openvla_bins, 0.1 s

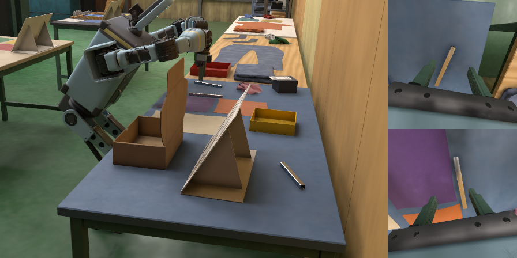R 42 -275 2361, -4 94 34, 18 -33 93, 67. L 28 -391 2637, -4 94 35, 35 -31 89, 67. Base. Camera 662, 3 -94 -34

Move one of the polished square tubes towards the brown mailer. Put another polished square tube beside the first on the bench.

131 134 133 128 128 128 132 135 138 126 127 134 130 132 128 128 128
